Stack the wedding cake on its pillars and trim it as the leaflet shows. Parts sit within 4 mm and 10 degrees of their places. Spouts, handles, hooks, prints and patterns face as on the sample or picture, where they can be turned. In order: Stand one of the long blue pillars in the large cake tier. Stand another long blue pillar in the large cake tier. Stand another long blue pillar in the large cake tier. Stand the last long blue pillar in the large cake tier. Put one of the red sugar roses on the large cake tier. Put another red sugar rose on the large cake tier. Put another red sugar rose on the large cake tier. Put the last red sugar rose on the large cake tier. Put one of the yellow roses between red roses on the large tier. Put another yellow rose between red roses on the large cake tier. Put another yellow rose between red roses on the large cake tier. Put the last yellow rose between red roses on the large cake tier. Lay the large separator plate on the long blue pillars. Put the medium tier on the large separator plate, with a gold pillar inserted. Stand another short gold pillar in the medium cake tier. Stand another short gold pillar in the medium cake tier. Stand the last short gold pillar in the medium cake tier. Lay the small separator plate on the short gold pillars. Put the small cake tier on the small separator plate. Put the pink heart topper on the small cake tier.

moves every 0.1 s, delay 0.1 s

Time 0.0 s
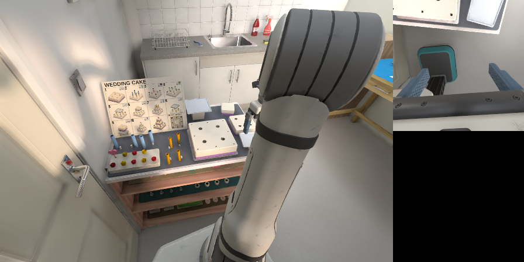C544 R562617379500600500593500537110e532518300

hold
B502500495
B507500483
B514500464
R501501501 B521499445
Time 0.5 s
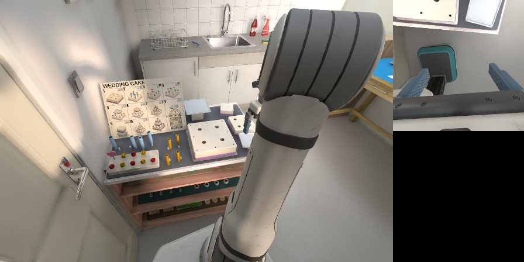C544 R562617379500600500593500537110e532518300

B526499428
R501500500 B529498415
B529497409
B528496408
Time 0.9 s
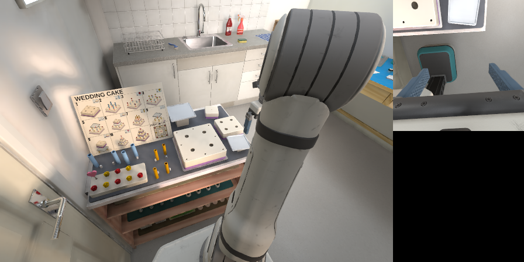C544 R563617379500600500593500537110e532518299

B526495414
B522493428
B515493450
B506492473
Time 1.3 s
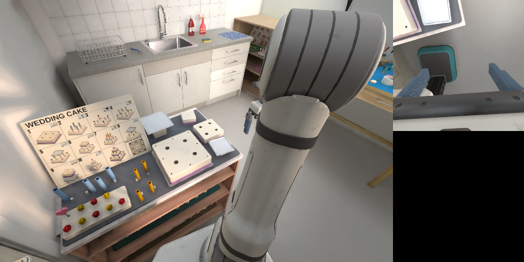C544 R563618378500600499593500537110e532518299

R499499498 B505490499
R499500500 B514489519
B526490541
R497501504 B534492566
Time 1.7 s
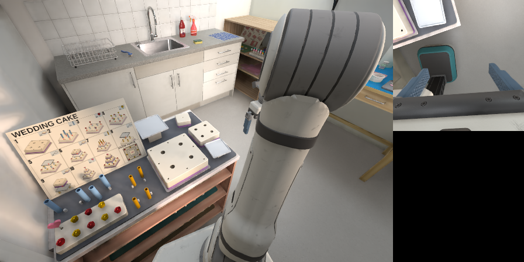C544 R562617379500600500593500537110e532518301

B536494583
R500499499 B533495587
R499500500 B525496578
B513497560
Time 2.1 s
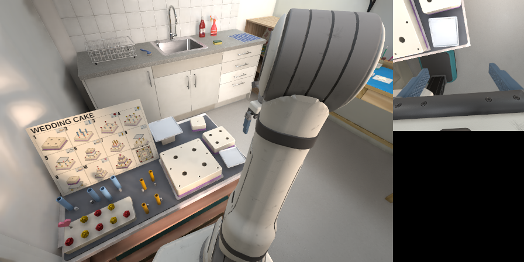C544 R562617379500600500593500537110e533518299

hold
R502499497
R501500499
R501501501
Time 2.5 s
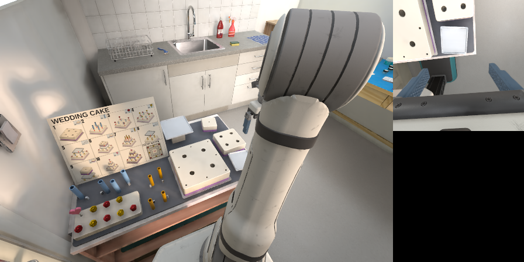C544 R562617379500600500593500537110e532518300

hold
hold
hold
hold
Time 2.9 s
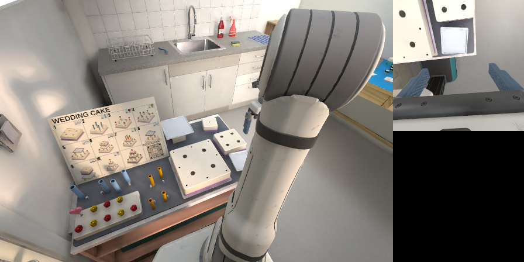C544 R562617379500600500593500537110e532518300

R490502499500500500460 B500500500
R479505496500500500460
R467508495500500500460
R460510494
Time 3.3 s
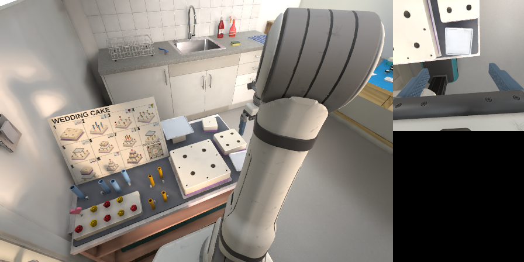C544 R556619378500600500593500537105e531518299

R453512493500499500460
R449512492500499500460
R448513492500500501460
R448513492500500501466
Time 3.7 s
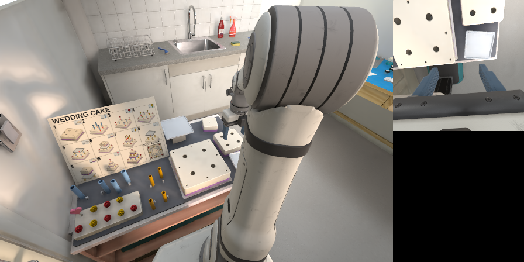C544 R535624374501600500593499537069e526517296

R448513492
R448513491
R448513492
R448513493
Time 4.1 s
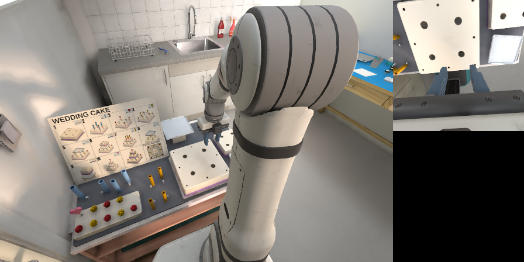C544 R510631370501600500593499537040e520517296

R447513492500499501500
R447513492
R448513492
R448514492
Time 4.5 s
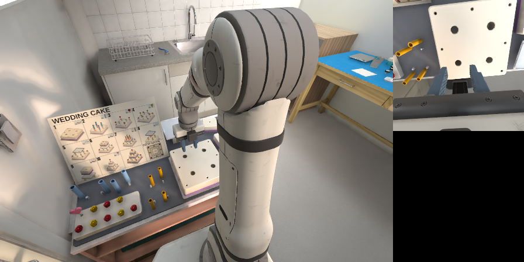C544 R490636367501600500592499538040e515518299

R447514492
R447513493
R447513493
R447513492500499501500
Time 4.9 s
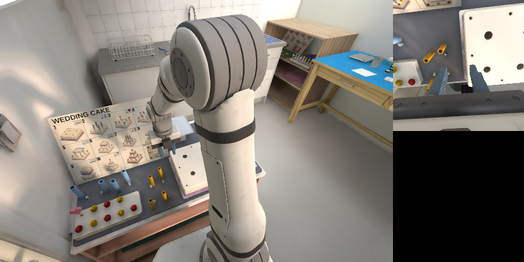C544 R467642363501600500592499538040e506520304

R447513492
R447513493
R447513493
R448513493
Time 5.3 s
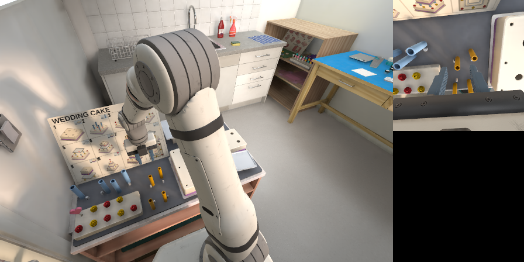C544 R441648359501600500592499539040e489527310

R452512493
R457511494
R466508495
R476506496
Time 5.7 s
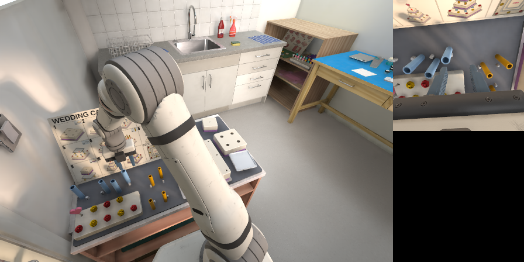C544 R424653356501600500592499539040e480532312

R487503498
hold
hold
hold
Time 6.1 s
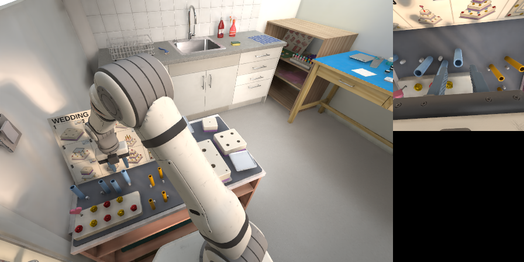C544 R419654355500600500592500539040e475534312

hold
R499507501
R499516502500499500500
R499521502
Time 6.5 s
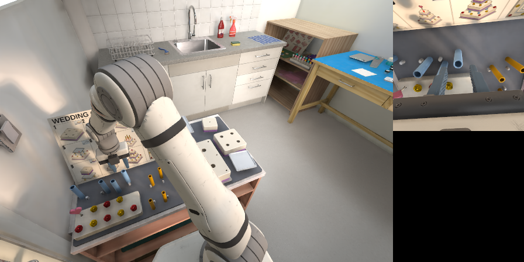C544 R419656356500600500592500539040e475535313

R499521501
R500519500
R500515500
R500509500
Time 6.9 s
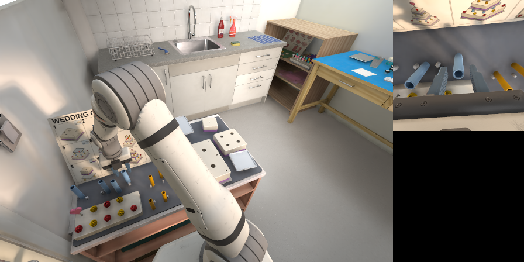C544 R419665356500600500592500540040e471539316

hold
hold
R500499500500500500475
hold
hold
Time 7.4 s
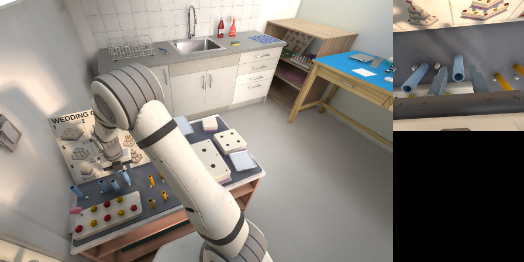C544 R419666356500600500592500540040e470540317

hold
hold
hold
hold
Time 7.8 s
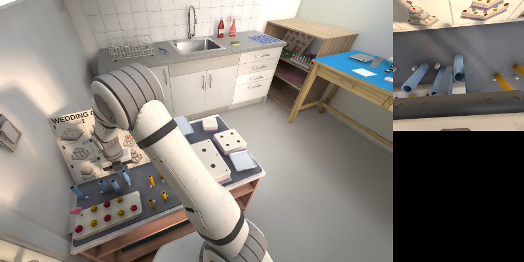C544 R419666356500600500592500540018e470540317

R500500500500500500494
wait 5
R501490500
R501479500
R505469501
R511464504
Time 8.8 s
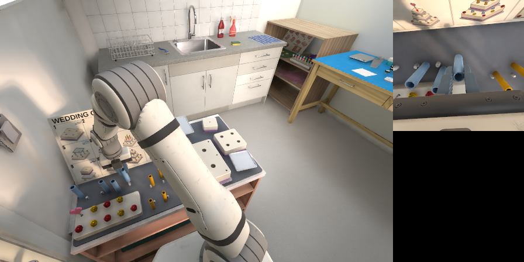C544 R419660356500600500592500540018e474536314

R527468510
R541475516
R549484519
R551490520
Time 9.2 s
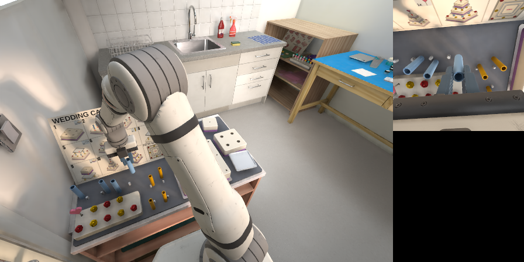C544 R430648361500600500592500540018e483530312

R551493520
R551493520
R552493520
R552494521
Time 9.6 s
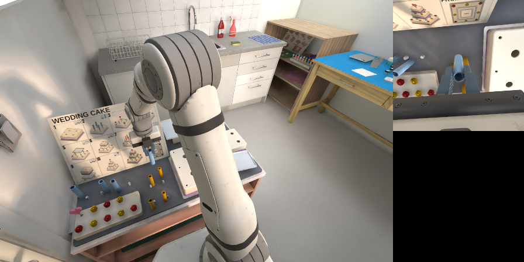C544 R452645369499600500592501540018e495526313

R551494521
R551494520
R552494520
R552494521
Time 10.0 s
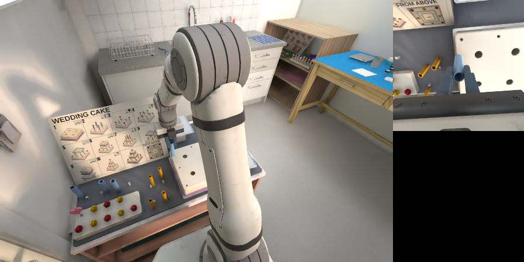C544 R477642379499600500592501540018e508523314

R551494521
R551496521
R549501519
R543507517
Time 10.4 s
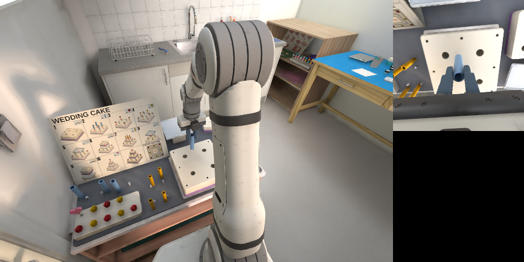C544 R497640387499600500592501540018e514524316

R525514511
R508517504
R500512500
hold
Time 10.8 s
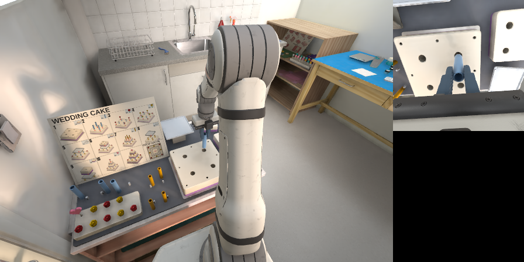C544 R509645392500600500592500540018e517526322

hold
hold
R500505500
R500509500
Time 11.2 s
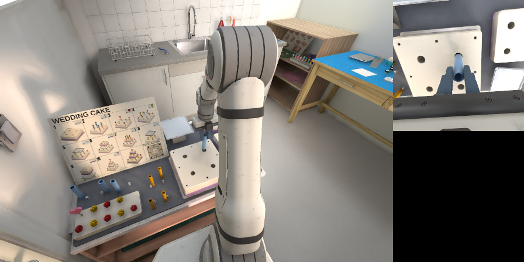C544 R509646392500600500592500540018e517526322

R500510500
R500508499
R500509499
R500511500
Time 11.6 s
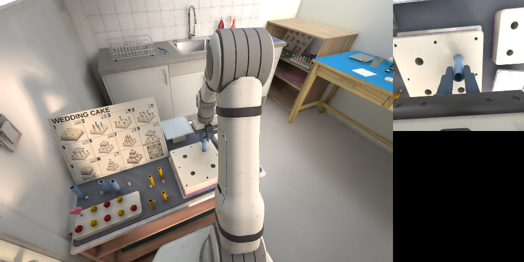C544 R509650392500600500592500540018e517527324

R500516500
R500521500
R500524500
R500524500
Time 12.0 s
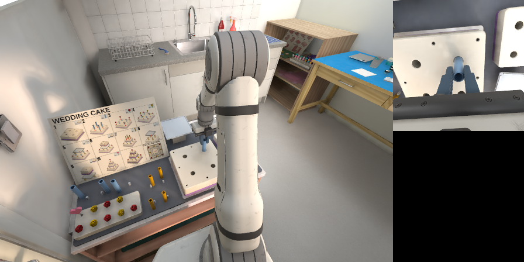C544 R509655392500600500592500540018e517529328

R500523500
R500519500
R500513500
hold
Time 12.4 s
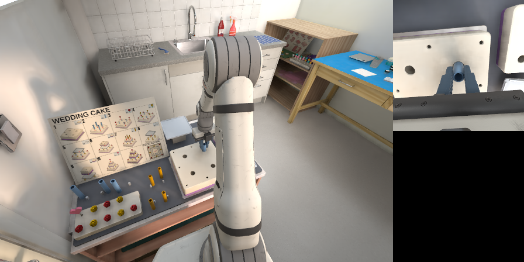C544 R509662392500600500592500540019e516532333

hold
R501504500
R501501500500500499522
hold
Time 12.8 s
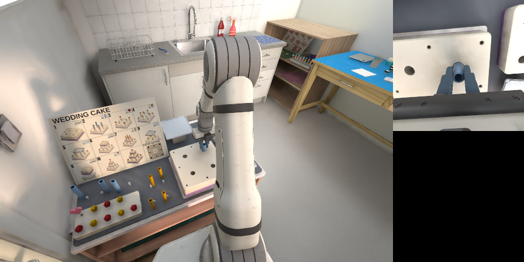C544 R509662392500600500592500540018e516532333

R501500500
hold
hold
hold
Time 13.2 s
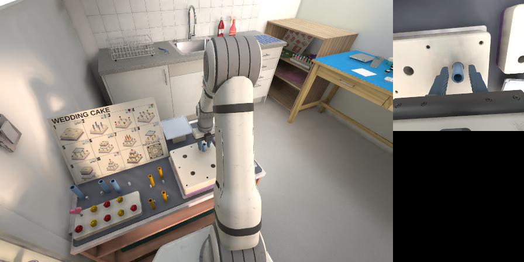C544 R509662392500600500592500540040e516532332

hold
hold
R500491500
R499480500
R498468499
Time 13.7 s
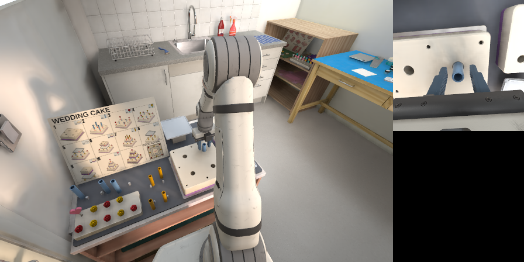C544 R509661392501600500592499540040e516532331

R495462497500498500500
R483462491500496500500
R470467484500494500500
R459481479499494500500
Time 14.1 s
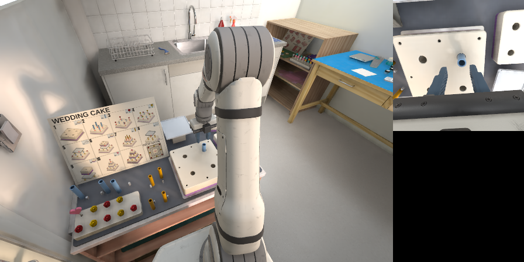C544 R503644389501600501590499544040e515524317

R453495477499495501500
R451504477500495501500
R451507476500495500500
R451509476500496500500
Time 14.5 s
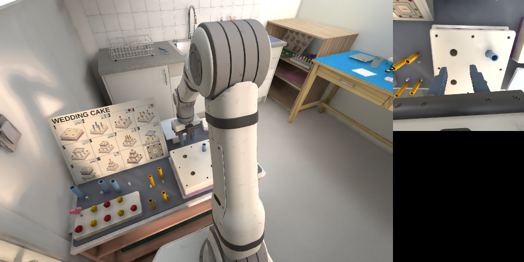C544 R486642381500600500587499550040e510523313

R450510477500496501500
R450509476499496501500
R451509476499496501500
R451510476500495501500
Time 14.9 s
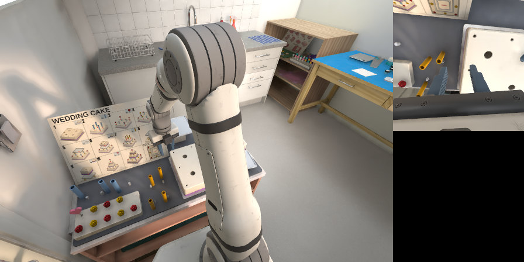C544 R464645370501600500583499555040e501524311

R451509477500495501500
R451509476500496501500
R451509476500496500500
R450509477500496500500
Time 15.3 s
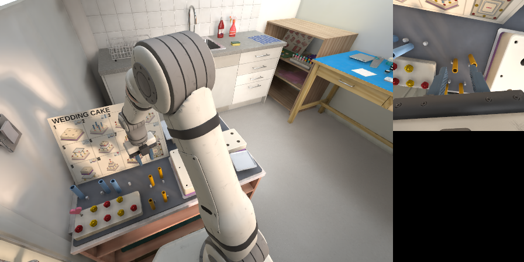C544 R440650358500600500579499562040e487528310

R451509477499496501500
R454509477499496501500
R458508479500496501500
R467506484500497501500
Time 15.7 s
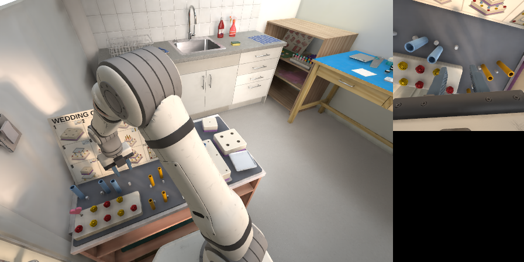C544 R420654348501600500575500566040e475533308

R478503490500498501500
R490501495
hold
R500500500
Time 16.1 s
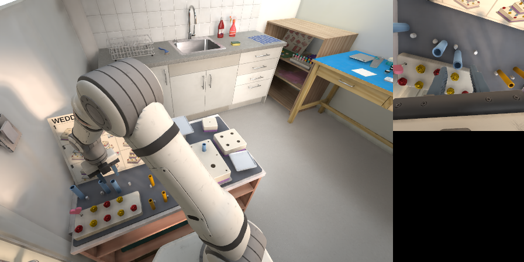C544 R412655344500600500573500568040e472535307

hold
R500501500
R500507500
R500514500
R500518500
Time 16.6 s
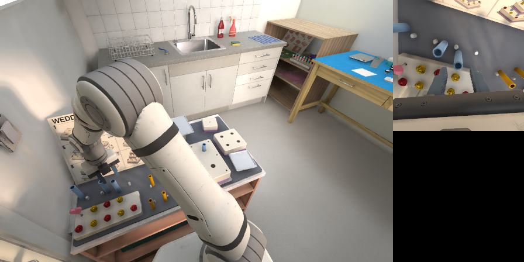C544 R412656344500600500573500568040e471535308

R500518499
R501517499
R501514500
R500508500
